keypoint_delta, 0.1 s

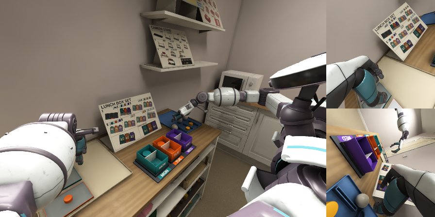R 135 525 989, -51 80 31, -65 -13 -75, 32, tips 21 22 153, 22 94 155, 9 54 93. L -328 472 496, 0 100 0, 41 0 -91, 43, tips 22 -26 153, 34 -90 155, 9 -90 154. Base. Camera 628, 3 41 91, 100 -7 0

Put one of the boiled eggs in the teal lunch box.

R523524501457467513471472502t500500500i499499500m500500500 L500500500502501496498501504t500500500i500500499 B500500500
